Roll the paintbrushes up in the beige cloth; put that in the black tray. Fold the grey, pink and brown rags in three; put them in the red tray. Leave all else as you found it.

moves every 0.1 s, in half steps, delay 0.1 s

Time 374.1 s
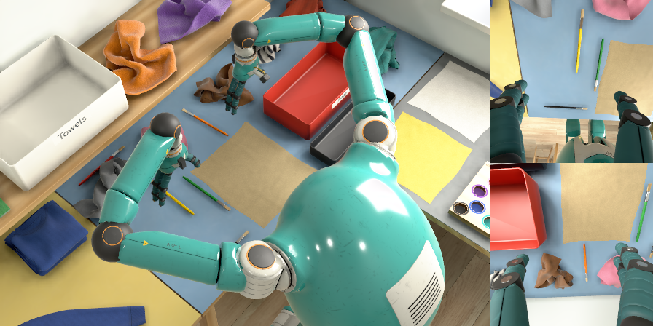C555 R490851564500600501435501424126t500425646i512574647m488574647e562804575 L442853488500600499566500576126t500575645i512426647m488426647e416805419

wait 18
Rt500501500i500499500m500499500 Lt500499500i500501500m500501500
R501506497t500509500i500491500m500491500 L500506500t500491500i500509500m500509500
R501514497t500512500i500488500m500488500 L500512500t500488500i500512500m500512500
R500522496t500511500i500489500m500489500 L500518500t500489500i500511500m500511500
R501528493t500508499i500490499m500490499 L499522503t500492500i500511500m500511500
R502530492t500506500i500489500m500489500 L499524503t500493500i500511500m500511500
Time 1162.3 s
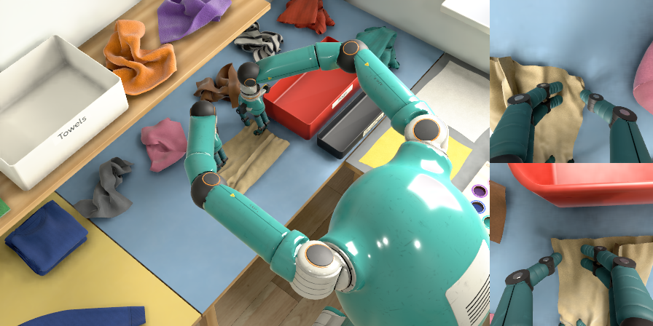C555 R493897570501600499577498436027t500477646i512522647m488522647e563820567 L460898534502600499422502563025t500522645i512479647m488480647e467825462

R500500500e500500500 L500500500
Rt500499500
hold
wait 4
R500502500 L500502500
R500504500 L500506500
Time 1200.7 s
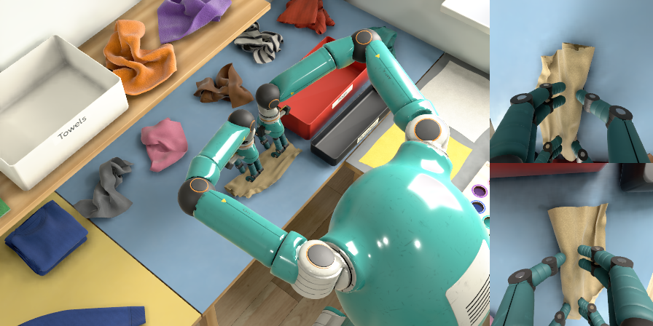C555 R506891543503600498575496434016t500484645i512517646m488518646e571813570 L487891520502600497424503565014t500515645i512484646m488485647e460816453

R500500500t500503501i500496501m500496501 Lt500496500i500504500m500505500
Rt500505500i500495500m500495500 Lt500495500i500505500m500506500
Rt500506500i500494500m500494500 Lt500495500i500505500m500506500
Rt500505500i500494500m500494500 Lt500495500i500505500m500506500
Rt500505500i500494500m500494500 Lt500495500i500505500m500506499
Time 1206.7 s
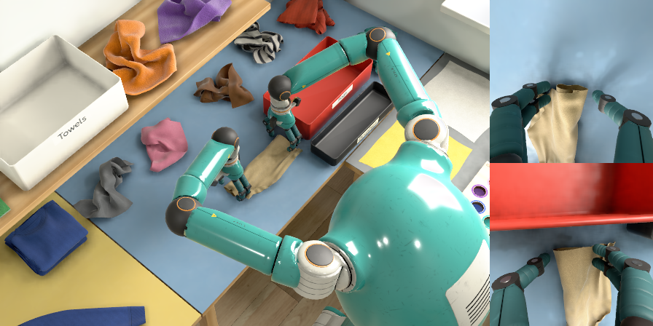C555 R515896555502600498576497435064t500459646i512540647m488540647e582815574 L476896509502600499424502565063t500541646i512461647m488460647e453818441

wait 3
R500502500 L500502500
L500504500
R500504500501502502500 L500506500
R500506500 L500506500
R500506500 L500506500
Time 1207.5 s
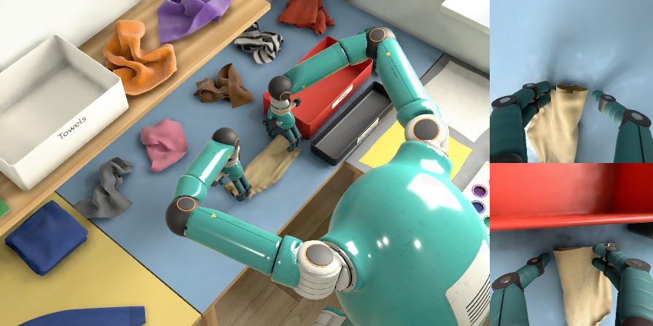C555 R515896555501600498575498434064t500459646i512540647m488540647e582816575 L476897509502600499424502565063t500541646i512461647m488460647e453819441

R500506500 L500506500
hold
R500502500 L502504499
R500500500 L500500500
hold
Lm500499500
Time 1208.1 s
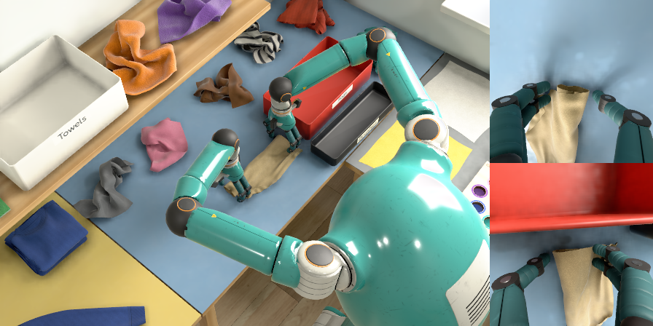C555 R515897555501600499575498434064t500459646i512540647m488540647e582816575 L476898509502600499424502565063t500541646i512461647m488460647e453819441

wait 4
R498502501 L502502499
hold
R499502498 L500504500
Rt500502500i500498500m500498500 Lt500498500i500501500m500501500
R500504500t500505499i500496499m500496499 Lt500495500i500504500m500504500
R500502500
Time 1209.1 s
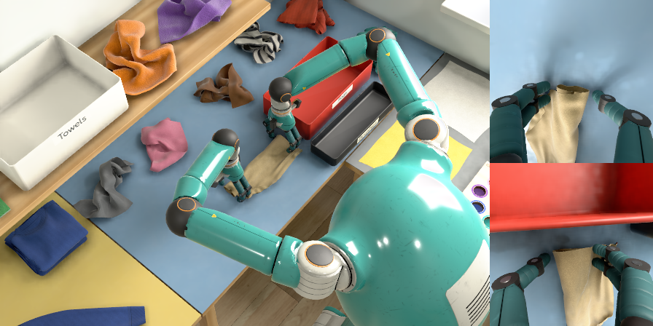C555 R515897555501600499575498434061t500460646i512538647m488538647e582816575 L476898509502600499424502565061t500540646i512461647m488461646e453819441

Rt500505500i500497500m500497500 Lm500504500
Rt500505500i500497500m500497500 Lt500495499i500503500m500504500
R500502500t500500501i500500501m500500501 Lt500495499i500503500m500504500
Rt500501500i500499500m500499500 Li500503500m500504500
Rt500504500i500496500m500497500 Lt500497500i500504500m500505500
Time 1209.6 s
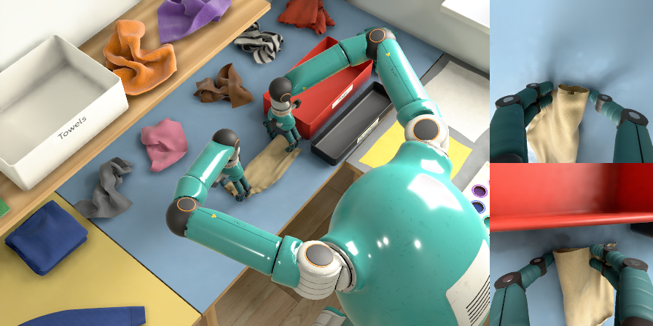C555 R515897555501600499575498434054t500464645i512536647m488535647e582816575 L476898509502600499424503565051t500534645i512466647m488464646e453819441

Lt500497500m500505500
Rt500505500m500497500 Lt500497500i500503500m500505500
Rt500505500i500497500m500497500 Lt500497500i500503500m500505500
Rt500505499m500496499 Lt500497500
Rt500505499i500497499 Lt500497500i500503499m500505500
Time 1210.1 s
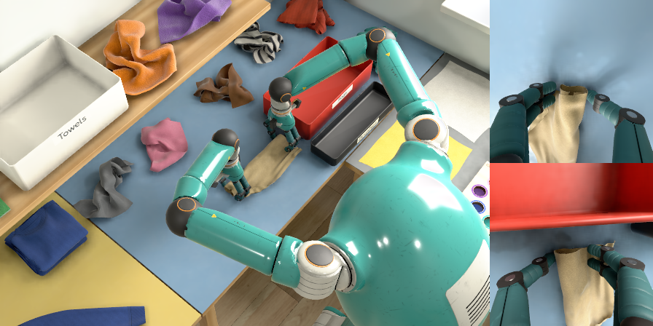C555 R515897555501600499575499434045t500468645i512531647m488531646e582816575 L476898509502600499424503565043t500530645i512470647m488469646e453819441

Ri500497500m500496500 Lt500497500i500503499
R500500500t500503500i500497500 Lt500497500i500503500m500504500
Rt500503500 Lt500497500i500503500m500504500
R500502500t500503500i500497500m500497500 Lm500504500
Rt500503500m500497500 Lt500497500i500503500m500504500
Rt500503500i500497500m500497500 Lm500504500
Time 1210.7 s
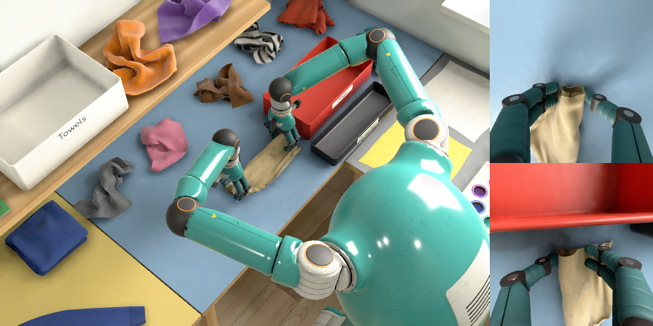C555 R515897555501600499575498434037t500473645i512527646m488527646e582816575 L476898509502600499424503565034t500526645i512474646m488473646e453819441

Rt500503500m500497500 Lt500498500i500503500m500504500
Rt500503500i500497500m500497500 Lt500498500m500504500
Rt500503500m500497500 Lt500497500i500502500
Rt500503500i500498500m500497500 Li500502500m500503500
Rt500503500i500498500m500497500 Lt500497500i500502500m500503500
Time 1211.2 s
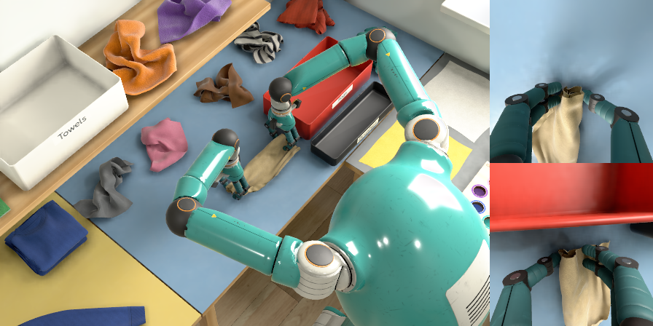C555 R515897554501600499575498434030t500476645i512523646m488524646e582816575 L476898509502600499424503565027t500522645i512478646m488477646e453819441

Ri500498500m500497500 Li500503500m500503500
Rt500503500i500497500m500497500 Lt500498500m500503500
Rm500497499 Lt500498500i500502500m500503500
Rt500503499m500497499 L499502498t500497500i500502500m500503500
Rt500503499i500498499m500497499 Li500502500
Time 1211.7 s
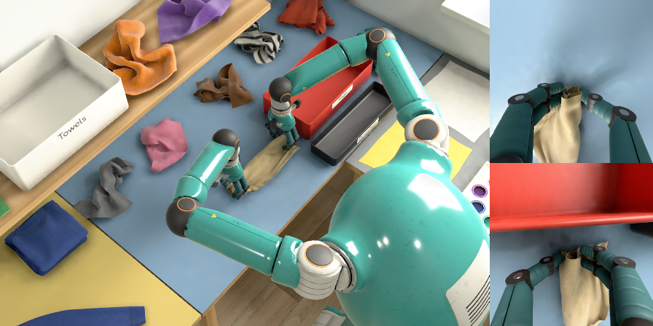C555 R515897554501600499575498434024t500479645i512520646m488521646e582816575 L476898509502600499424502565021t500519645i512481646m488480646e453819441

Li500502500m500503500
Rm500498500 Lt500498500i500502500
Ri500499500 Lt500499500
hold
Rm500498500
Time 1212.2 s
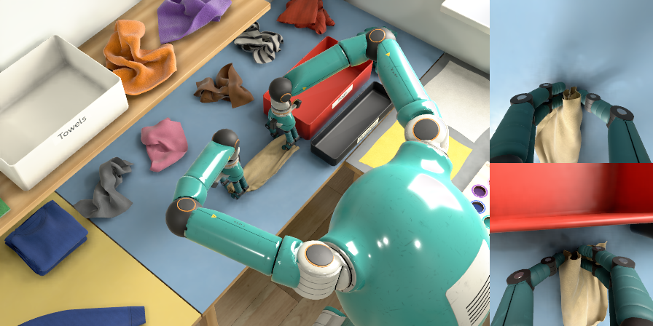C555 R515898554501600499575498434020t500481644i512518645m488519646e582816575 L476898509502600499424502565016t500517645i512484646m488483646e453819441

Rt500501500 Lt500501500
Li500499500
Ri500499500 Lm500500501
Rt500501500m500498500
hold
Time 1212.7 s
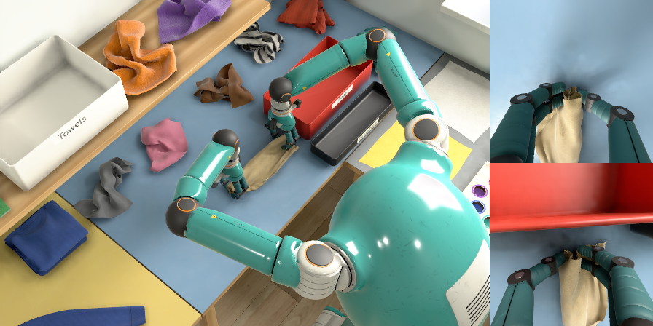C555 R515897554501600498575498434019t500482644i512517645m488519646e582816575 L476898509502600499424502565017t500518645i512483646m488483646e453819441

Rt500501500
Rt500501500i500499500m500498500 Lm500499500
hold
Rt500501500
hold
hold
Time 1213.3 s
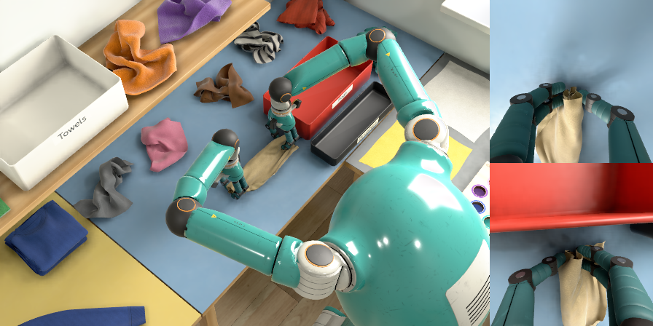C555 R515897554501600498575498434017t500483644i512516645m488517646e582816575 L476898509502600499424502565017t500518645i512483646m488483646e453819441

Rt500499501i500501501
Rm500500501
hold
hold
hold
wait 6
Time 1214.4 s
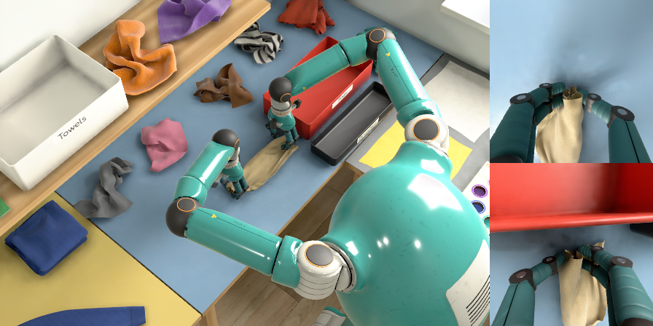C555 R515897554501600499575498434017t500483645i512517646m488517647e582816575 L476898509502600499424502565017t500518645i512483646m488483646e453819441

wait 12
Rt500501500i500498500m500498500 Lt500498500i500502500m500501500
Rt500502499m500497499 Lt500495498i500504499m500504499
Lt500493498i500506499m500506499
R500500500 Li500504499m500504499
Rt500503499i500497499m500497499 L501500502t500496499i500504499m500504499
R498502501t500506498i500495498m500495498
Lt500500501i500501500m500502500
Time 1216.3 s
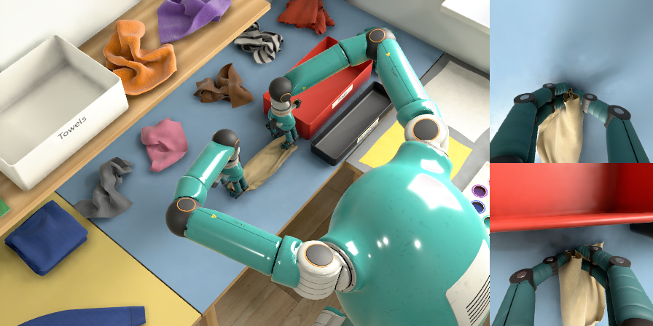C555 R515897555501600499575498434010t500486644i512513645m488514645e582816575 L476898509502600499424502565005t500511643i512489645m488488645e453819441

R500500500t500504499m500496499 L498502501t500501501i500499501m500500501
Lt500502501m500499501
R500500500t500500501m500499500 L500502500
R500502500t500499501i500501501m500500501 Lt500502501i500499501
Rt500498501m500501501 Lm500499501
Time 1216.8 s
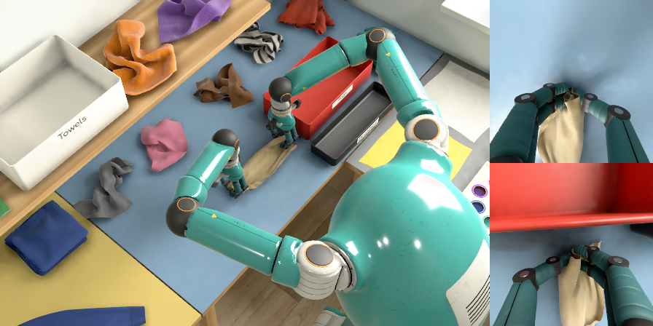C555 R515897555501600499575498434006t500489643i512511645m488512645e582816575 L476898509502600499424502565008t500513644i512488646m488488645e453819441

Rt500498501 Li500499500
Ri500501501
Rt500501500i500499500m500499500 Li500499500
L500502500t500501501
Rt500504499i500497499m500497499
Rt500505498i500496499m500496499 Lt500498499i500502499m500501500
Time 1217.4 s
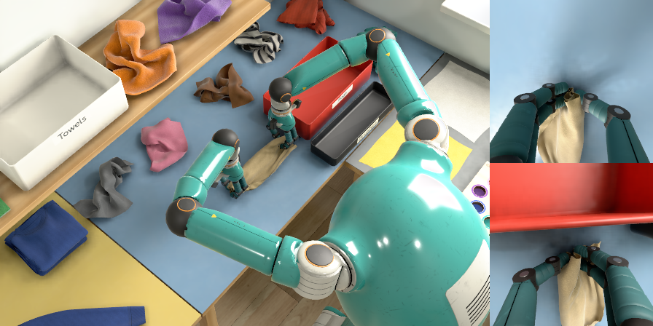C555 R515898554501600499575498434007t500488644i512512645m488512645e582816575 L476898509502600499424502565008t500513645i512487646m488488646e453819441

Rt500505498i500496499m500496499 L500502500t500494498i500505499m500504499
Rm500496499 Lt500493497i500506498m500505498
Rt500503499 L500500500m500504499
Ri500498500m500496499 Lt500496499i500503499m500504499
R498502501 L500502500
